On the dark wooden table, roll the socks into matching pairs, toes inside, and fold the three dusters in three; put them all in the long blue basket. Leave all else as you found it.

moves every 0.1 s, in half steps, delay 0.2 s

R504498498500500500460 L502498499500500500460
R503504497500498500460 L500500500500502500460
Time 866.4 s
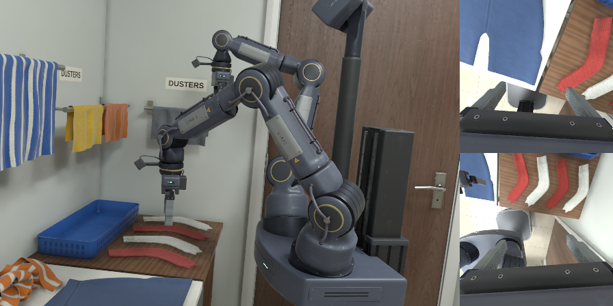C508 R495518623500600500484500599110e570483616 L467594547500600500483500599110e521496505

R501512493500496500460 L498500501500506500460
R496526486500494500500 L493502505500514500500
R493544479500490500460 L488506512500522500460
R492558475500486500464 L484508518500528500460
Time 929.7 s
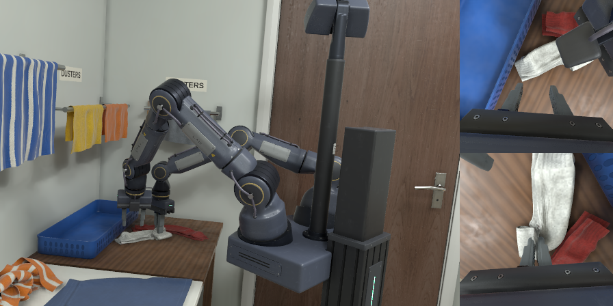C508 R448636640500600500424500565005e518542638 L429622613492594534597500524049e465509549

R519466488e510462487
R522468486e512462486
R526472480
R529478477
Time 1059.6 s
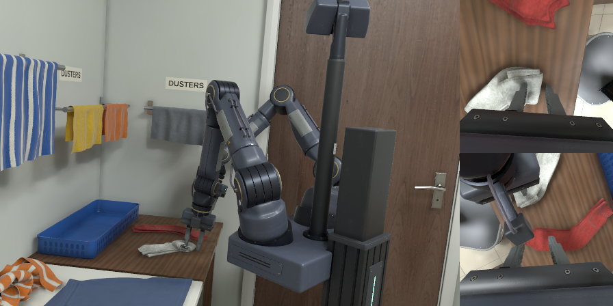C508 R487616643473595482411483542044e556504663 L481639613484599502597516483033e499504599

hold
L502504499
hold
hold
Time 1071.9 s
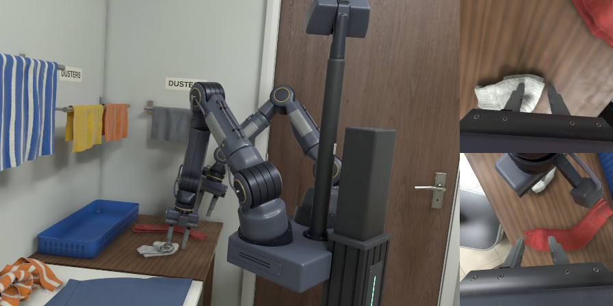C508 R487616643473595482411483542044e556504663 L467639613485599497597516519042e487507593

L501504497
hold
hold
L502502499500500500500
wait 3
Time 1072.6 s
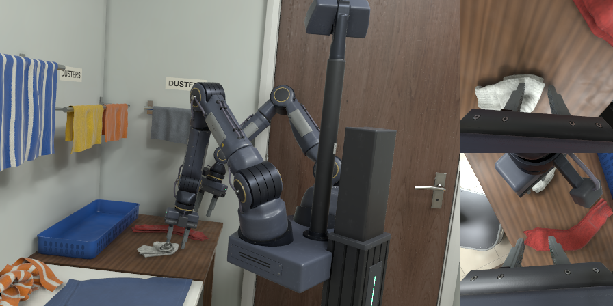C508 R487616643473595482411483542044e556504663 L467639613484599497597516519042e487507593

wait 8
L500502500502500499460
L495502498502500499460
L490502498500500500460
L486502497
L485502496
L487502495502500499490
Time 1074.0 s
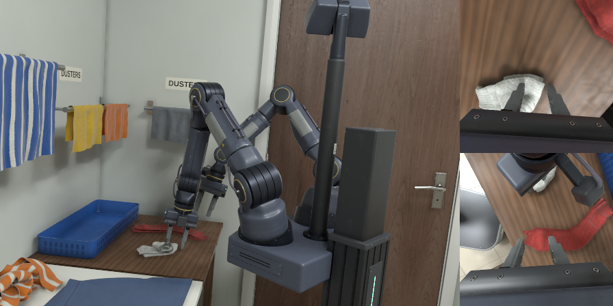C508 R487616643473595482411483542044e556504663 L465639612484599497597516519037e486507593

L490504496502500499492
L494502496499500498495
hold
hold
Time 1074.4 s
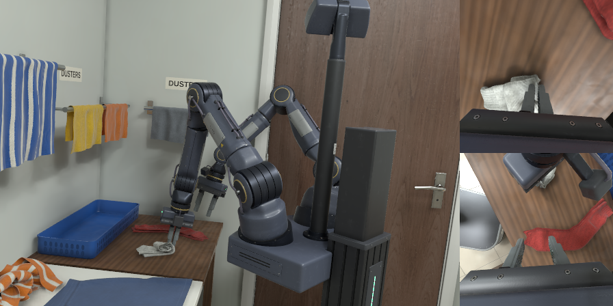C508 R487616643473595482411483542044e556504663 L463639612484599497597516519006e485507591

hold
hold
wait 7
L501496497502498495500
L498492496504496490500
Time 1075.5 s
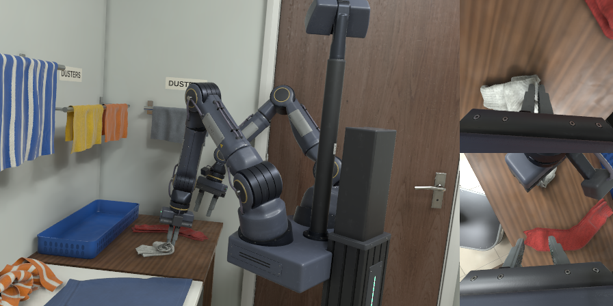C508 R487616643473595482411483542044e556504663 L462639612484599497597516519006e484507590

L495484493507496480500
L495478493506494473500
L493472494507492471500
L495474493509492470500
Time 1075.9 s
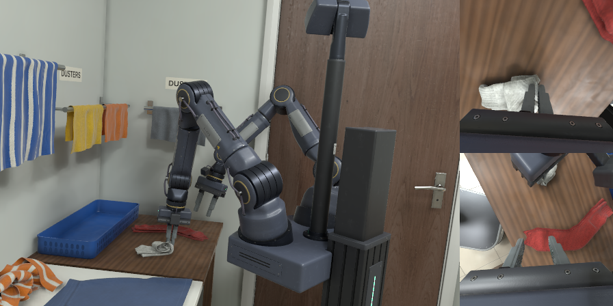C508 R487616643473595482411483542044e556504663 L462637611494600499598506521006e478507583

L495476493509492470500
L495478493509492470500
L496476495509492470500
L493476494509490470500
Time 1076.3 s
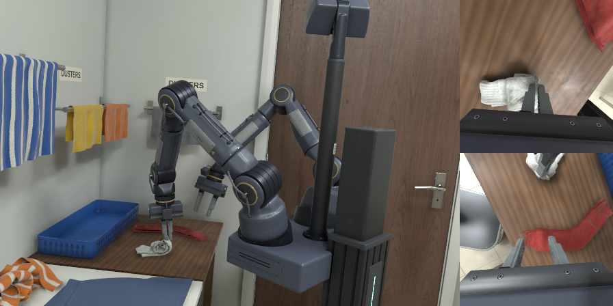C508 R486616643473595482411483542044e556504663 L460632610514599505595485526006e467509566

L493480494512490471500
L492484492512492471500
L492486492512492471500
L492486492512490471500
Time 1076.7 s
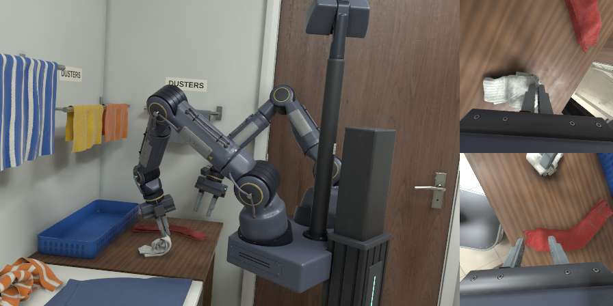C508 R486616643473595482411483542044e556504663 L459628609534593513588464530005e462514555

L492486492512490471500
L492486491512490471500
L492488491512492473500
L488492488512490473500
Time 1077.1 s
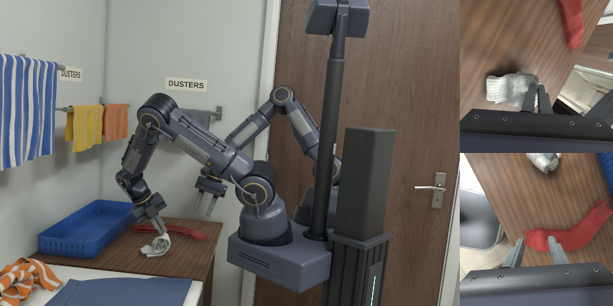C508 R486616643473595482411483542044e556504663 L457625608551583523577444532005e457520547

L486494488512490473500
L486494487512490473500
L489494489511492480500
L493496494507494486500
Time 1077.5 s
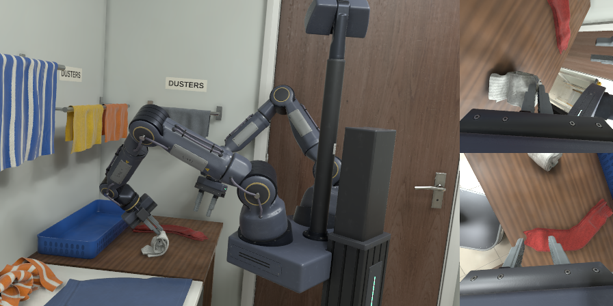C508 R486616643473595482411483542044e556504663 L453623605565567534560426531005e452530540

L498498496503496492500
L502498499
hold
L503498501500500500500
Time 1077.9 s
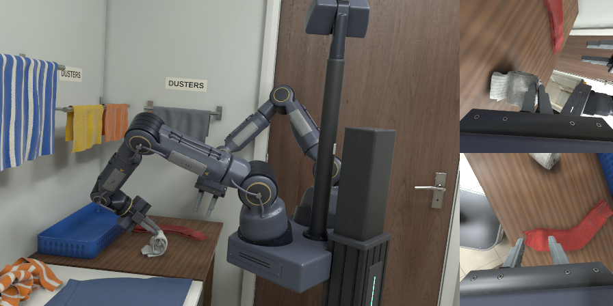C508 R486616643473595482411483542044e556504663 L452623604569562539554421530005e451533538

hold
hold
hold
L504498500
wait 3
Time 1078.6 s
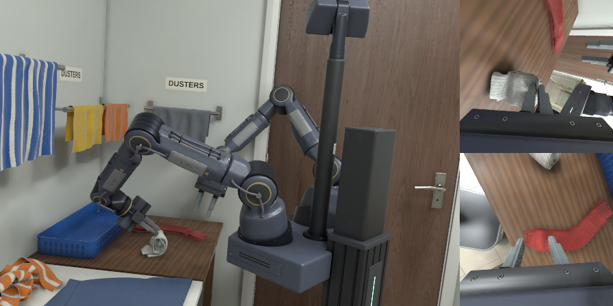C508 R486616643474595482411483542044e556504663 L452623604569562539554421530005e451533538

hold
L499500498500498500500
L493500494500494500500
L487500490500490500500
L481502486500488500500
L480504484498488501500
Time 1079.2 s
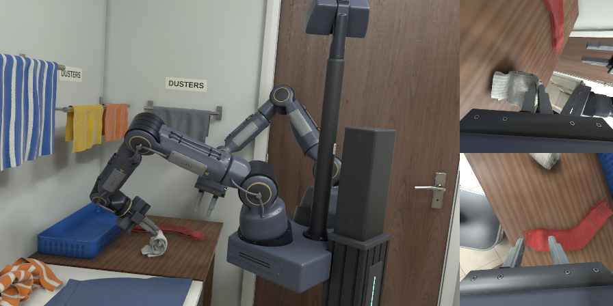C508 R486616643474595482411483542044e556504663 L450623603567562541553421532005e451533537

L482508484497488503500
L482510484496486506500
L482512484494486507500
L483512486494486507500
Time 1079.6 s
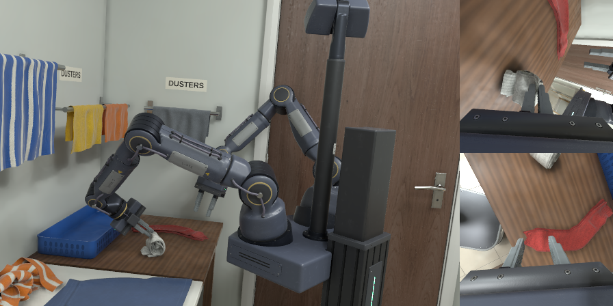C508 R486616643474595482411483542044e556504663 L447624600563563545551423537005e451533535

L483514486493486509500
L485516485491486510500
L485518485489488511500
L488516488491490508500
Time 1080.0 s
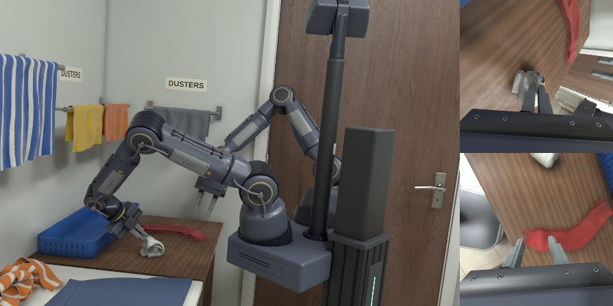C508 R486616643473595482411483542044e556504663 L442628597553570548552428547005e453531532

L492510492494494507500
L498504496497496503500
hold
hold
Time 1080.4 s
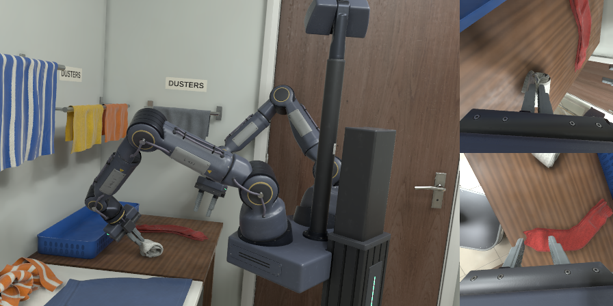C508 R486616643474595482411483542044e556504663 L440631595548574548553433552005e453530532

hold
L498502496489500509529
L494504492480500519500
L491504489474500526500
L490504487474500526500
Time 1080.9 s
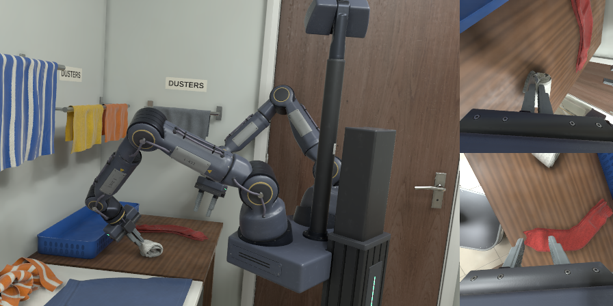C508 R486616643474595482411483542044e556504663 L439631594544578544555437555005e454527534

L491500489475500524500
L492494491475500524500
L496484495475500524500
L503472501475500524500
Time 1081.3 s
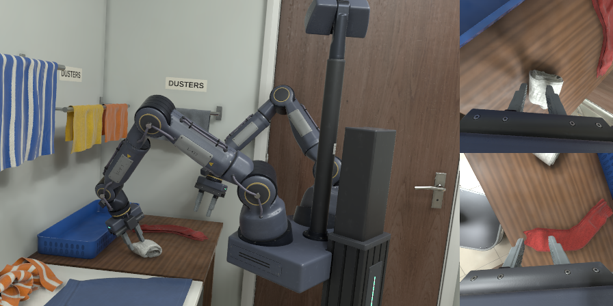C508 R486616643474595482411483542044e556504663 L437632592530591529564458564034e458518542

L509464507474500526500
L516462513476502525500
L518472512484504518500
L521484508489508511500
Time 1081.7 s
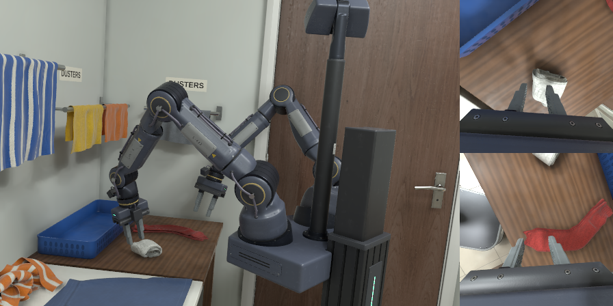C508 R486616643474595482411483542044e556504663 L437627593513598513569482570034e467507552

L525490507491514508500
L530488509489518511500
L530488509491516510500
L522490506494510507500
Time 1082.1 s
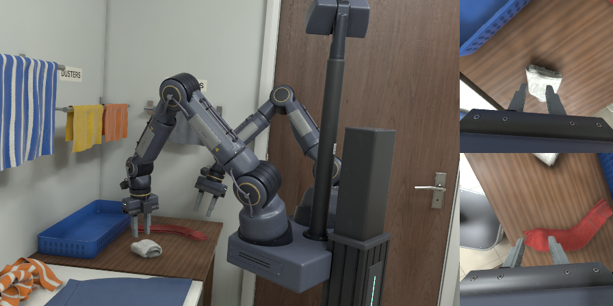C508 R486616643474595482411483542044e556504663 L442623595504600504575494565034e472502557

L512494503497506503500
hold
L502500499
hold
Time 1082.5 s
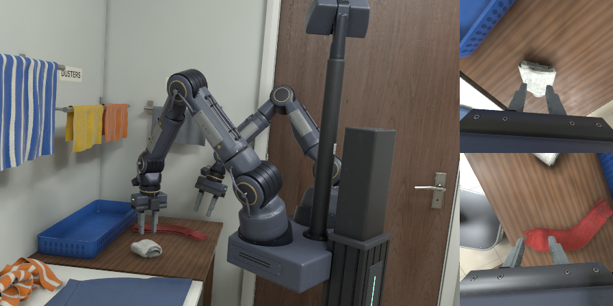C508 R486616643473595482411483542044e556504663 L445622596500600500580500560034e475500559

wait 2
L502498499500498500512
L498504496502496499500
L495510493506490498500
L489520489512484497500
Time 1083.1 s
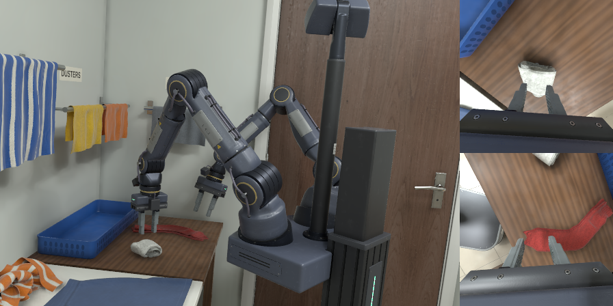C508 R486616643473595482411483542044e556504663 L445622596500600500580500560034e475500559

L485526489516480496500
L485532489517480495500
L488530492516484496500
L495528493512490497500
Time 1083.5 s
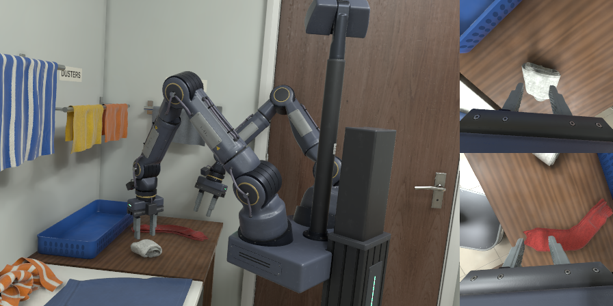C508 R486616643473595482411483542044e556504663 L443626594502600507573494568046e471503556

L498528496510496498500
L502528499507498497500
L502526499507498497500
L503520501506500499500
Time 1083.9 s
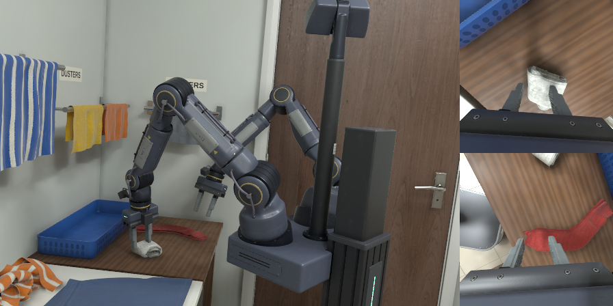C508 R486616643473595482411483542044e556504663 L441633593504598517567484572046e465509551

L502514499504500500500
L503508501
hold
hold
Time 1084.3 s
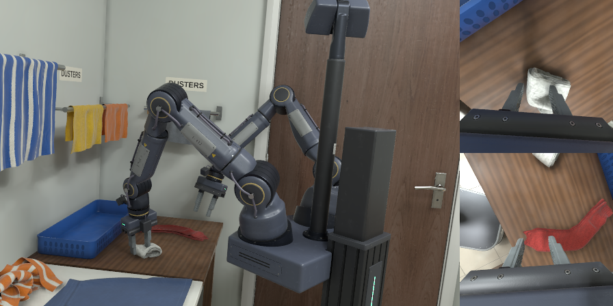C508 R486616643473595482411483542044e556504663 L441637593505598521567481572046e462512549

hold
L502500499
L502502499
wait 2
L503502501
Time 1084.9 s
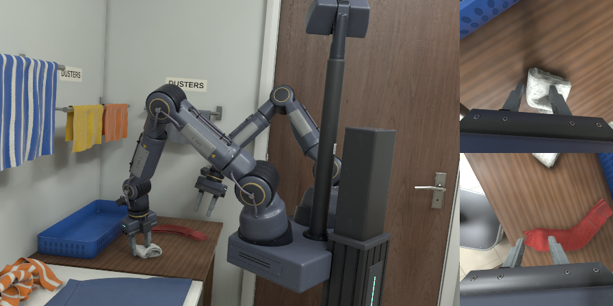C508 R486616643473595482411483542044e556504663 L441638593506598521567481572046e462513549

hold
hold
hold
L502502499
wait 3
L505502502498500501460
L507502506498500501460
L510502509500500500460
L513502510
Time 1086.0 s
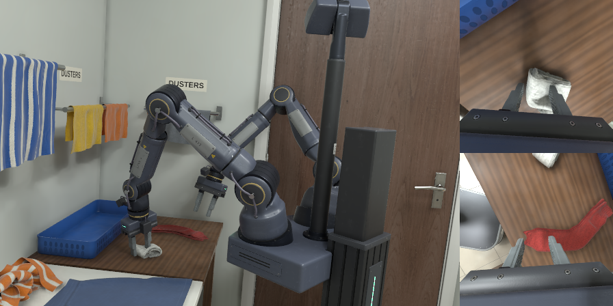C508 R486616643473595482411483542044e556504663 L441638593506598521567481572046e462513550

L514500512
L513502510499500503490
L509502505499500503491
hold
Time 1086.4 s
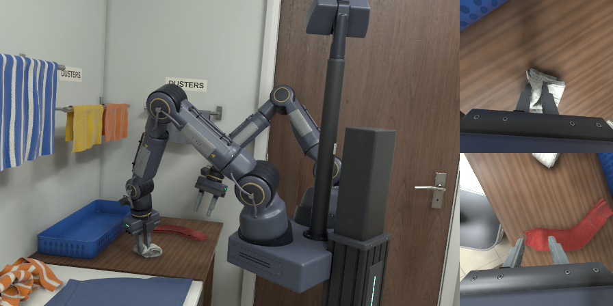C508 R487616643473595482411483542044e556504663 L443637596506598521567480572008e462512551

hold
L504504498498500501490
L504502498498500501490
L504502500500500500490
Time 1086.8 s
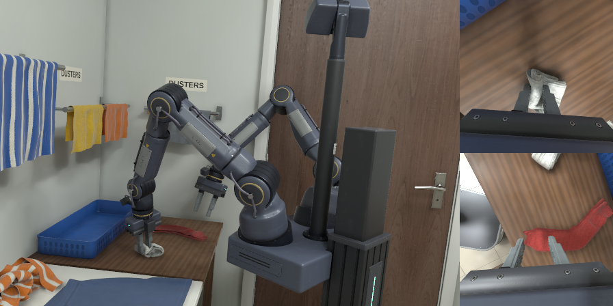C508 R486616643473595482411483542044e556504663 L444638596505598521567481572022e463512552

L504502500500500500491
L501504497498500501495
L501502497498500501494
L502502499498500501494
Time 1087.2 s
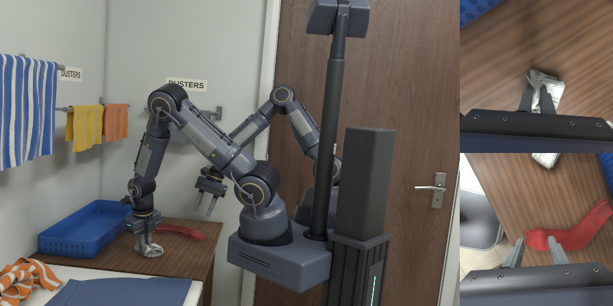C508 R486616643473595482411483542044e556504663 L444637596505598521567481572012e463512552

hold
L501504497
hold
hold
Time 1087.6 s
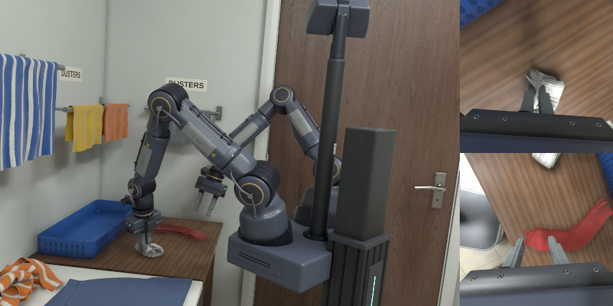C508 R487616643473595482411483542044e556504663 L444637596505598521567481572008e463512552

L502504499500500500500
hold
hold
L501490497503500501500
L503478497504500500500
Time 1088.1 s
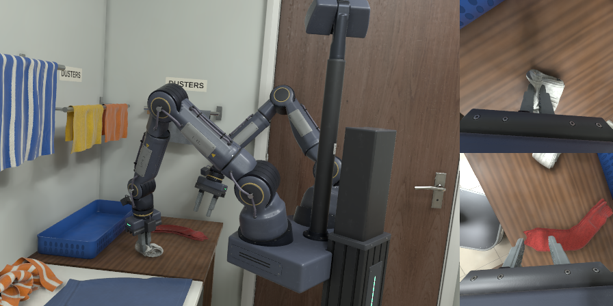C508 R487616643473595482411483542044e556504663 L444637596506598521567480572008e463512552

L502462495509498501500
L503450497512496502500
L500440496517492504500
L498442496517488504500
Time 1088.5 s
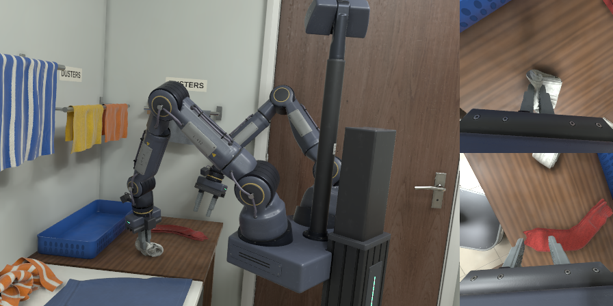C508 R486616643474595482411483542044e556504663 L444632596505597526566477572008e466508545

L498452496515488504500
L499466498512490503500
L500480500
L500492500
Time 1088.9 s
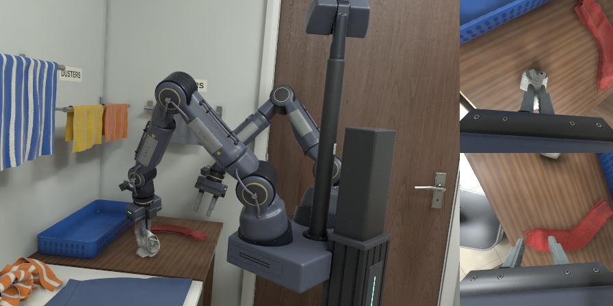C508 R486616643473595482411483542044e556504663 L443623595501594535562472573008e470504538

hold
hold
hold
hold
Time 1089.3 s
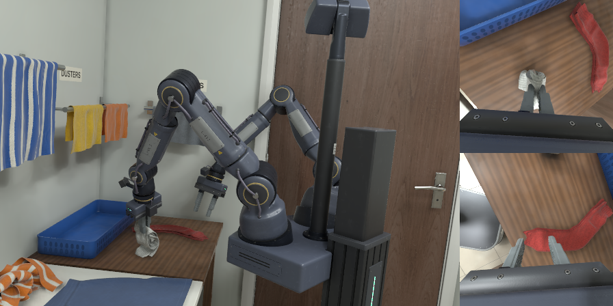C508 R486616643473595482411483542044e556504663 L443620595500593538560470574008e472503536

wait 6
L502494499502496499500
L500490500502490499500
L497484499500480500500
L496480500499470498500
L495474498499464498500
L493472499501462497500
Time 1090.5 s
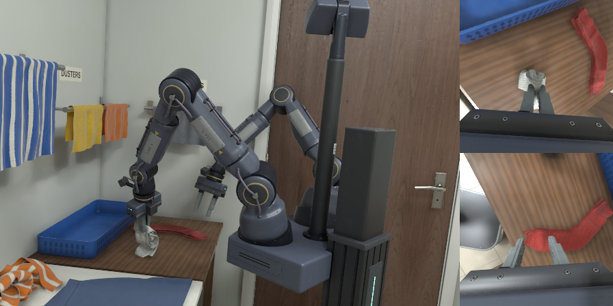C508 R486616643474595482411483542044e556504663 L442618595496592538553470579008e474500537

L493472499501462497500
L492474497499462498500
L492472497499462498500
L495472498500462500500
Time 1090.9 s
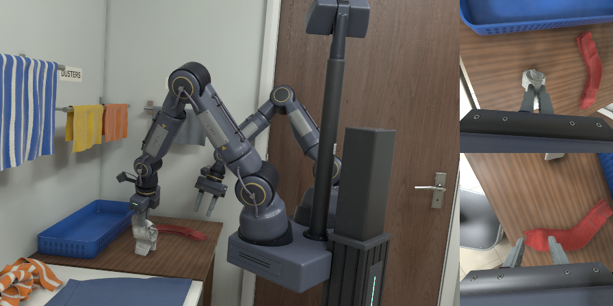C508 R486616643473595482411483542044e556504663 L441614595490593537533469589008e479497539

L494476496502462499500
L492476497504462498500
L488480497506462499500
L488484497507462501500
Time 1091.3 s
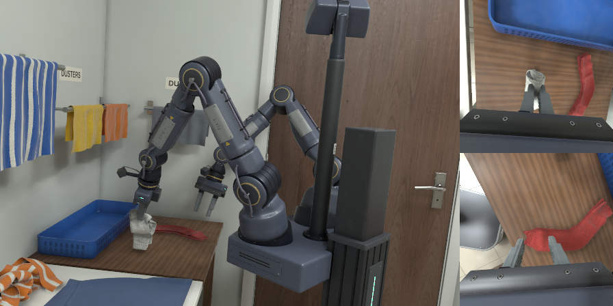C508 R486616643473595482411483542044e556504663 L439608594480592532504468595008e486491544

L486486497508464503500
L486486497510464502500
L485486496510462502500
L487486495510462502500
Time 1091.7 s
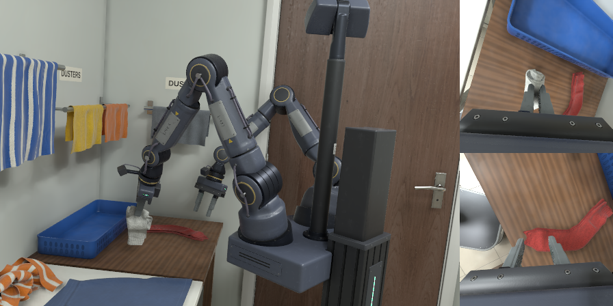C508 R486616643473595482411483542044e556504663 L435605594471591531480463591008e490489547

L488486497510464504500
L485486496510462504500
L485488496510462502500
L487486495510462502500
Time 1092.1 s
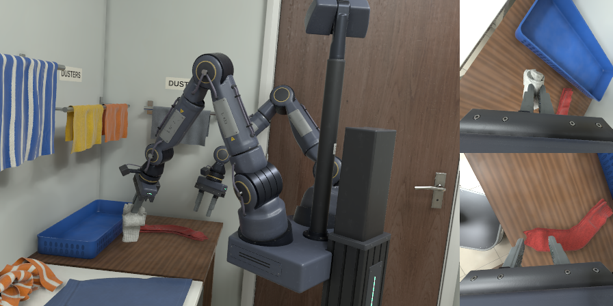C508 R486616643473595482411483542044e556504663 L433603593463588529460457581008e493488550

L487486495510464502500
L487486495510464504500
L481488495510464504500
L479488496511462506500
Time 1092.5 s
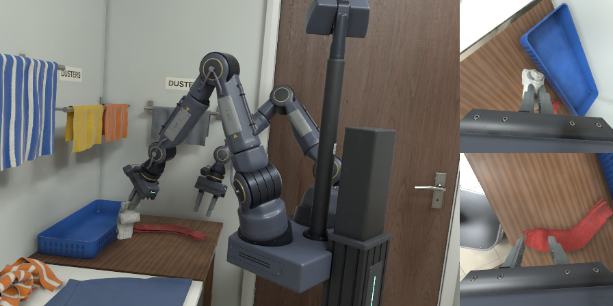C508 R486616643473595482411483542044e556504663 L429600592454586523440450563008e498486559

L470490495511464506500
L462490497512466508500
L455492495513466510500
L454492498514466512500
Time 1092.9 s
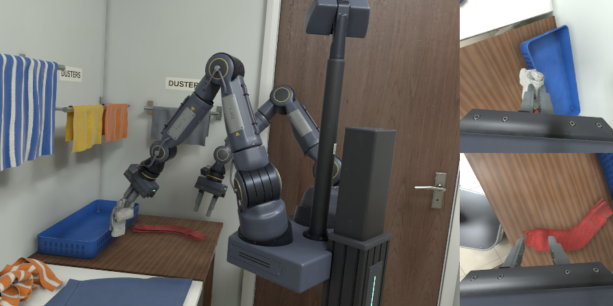C508 R487616643473595482411483542044e556504663 L423598591445582517428444541008e500487568

L455494497514466512500
L453496496513468510500
L447502499509474507500
L441510499507482506500
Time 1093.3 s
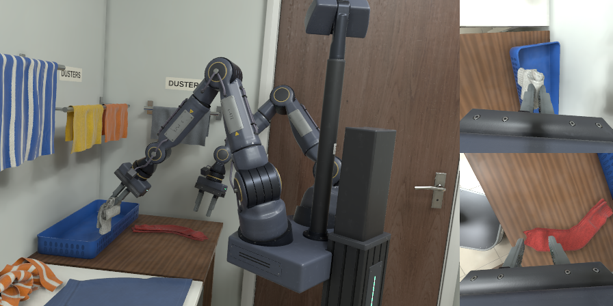C508 R486616643473595482411483542044e556504663 L414597591436576510426435518008e499491578

L437518501503490503500
L442522501
L455518502
L470510502501500502500
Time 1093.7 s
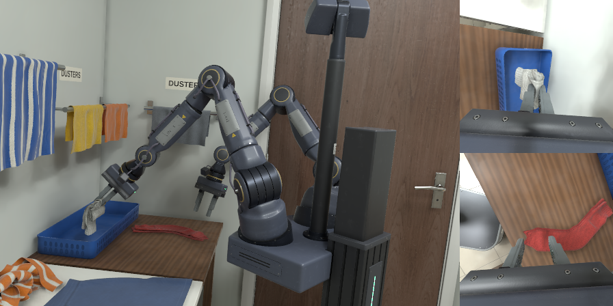C508 R486616643473595482411483542044e556504663 L403600591433574506426433507008e493496583

L487502501
hold
hold
hold
